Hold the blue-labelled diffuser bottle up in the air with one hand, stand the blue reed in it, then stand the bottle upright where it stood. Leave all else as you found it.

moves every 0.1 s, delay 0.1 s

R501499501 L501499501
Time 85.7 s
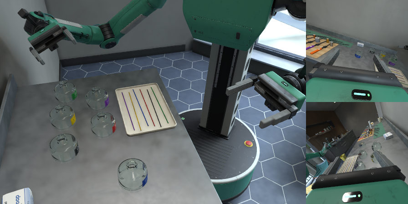C539 R425607446557506418421532447110e446645554 L553603370410507457456494590110e692618412

R505500499501500501500 L497500500500500499500
R511501496503501503500 L492501499501500497500
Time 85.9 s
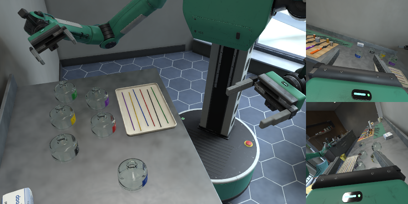C539 R425607446557507418421532447110e446645554 L553603370410507457456494590110e692617412

R522504491506501506500 L483504498503500495500
R534507486509501509460 L473507496504499492492
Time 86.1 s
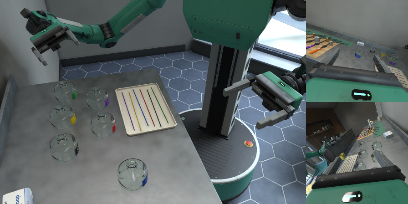C539 R428608444556511418420531449110e445645555 L550603369410510457456494590110e690617410

R543511482511502511460 L466510494504499490500
R546513481512502511460e492491499 L464512494504500489500
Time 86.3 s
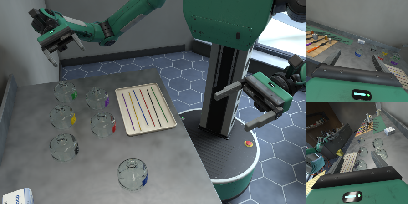C539 R434609441555518419418530451089e444643556 L545605368411515456455494589102e683619405

R547516481512502511460e492492493 L463514495504500489500
R547518481511502511460e492492488 L463516495504499489500
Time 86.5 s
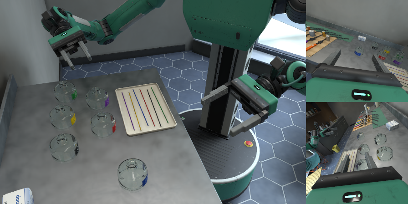C539 R446613436551533421414527456040e443641556 L535608366414526457454495589102e674620399

R547520481511502511500e492493481 L463518495505499489500
R547521481512502512500e493495473 L463518495505499489500
